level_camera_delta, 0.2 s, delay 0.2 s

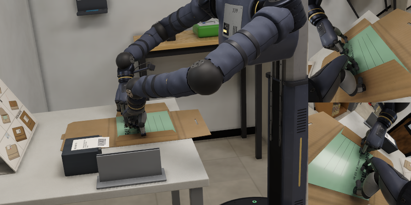R -136 597 1522, 0 99 10, -3 10 -99, 19, tips 17 26 107, 16 76 112, 6 43 74, -10 40 66, -21 39 59. L -98 614 1381, 2 99 -10, 25 -11 -96, 12, tips 17 -27 104, 18 -65 105, 6 -44 66, -10 -41 59, -22 -41 53. Camera 616, -3 34 94, 100 9 0

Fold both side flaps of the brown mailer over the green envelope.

R487489586480523503510t499492500i501501496m500500500r500500499l500500500 L501507498499500500501t500501502i499497503m500502508r500501507l501502506
